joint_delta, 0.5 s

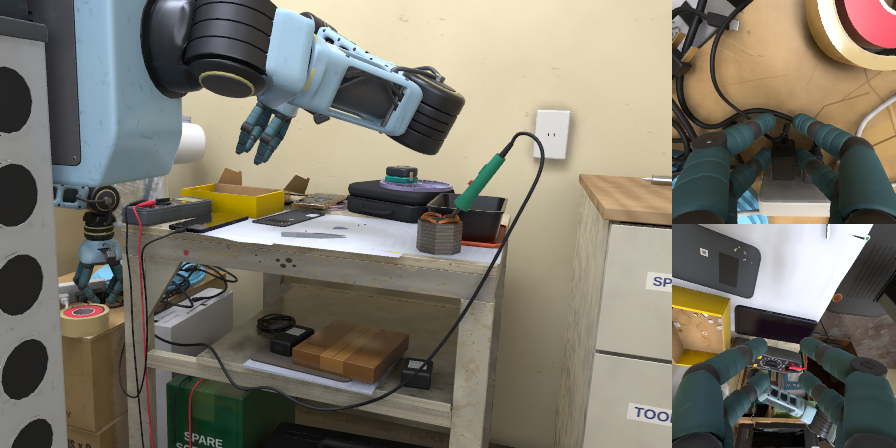R joints 67 45 -53 109 98 -93 -128, 435 -97 762, -7 45 -89, -99 -15 0, 28, tips 19 -22 131, 19 22 131, -19 21 131, -19 -22 131. L joints 32 37 -48 75 -135 78 168, 498 290 423, 5 5 -100, -79 61 -1, 14, tips 18 15 131, 19 -15 131, -19 -17 132, -19 17 131. Torso joints 418. Base. Camera -526 -528 841, 94 27 -19, 28 -96 3

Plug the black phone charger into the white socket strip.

R500500500500500500500501t500500500i500500500m500500500r500500500 L503500501492502497493500t500500500i500500500m500537477r500463478 B500500500
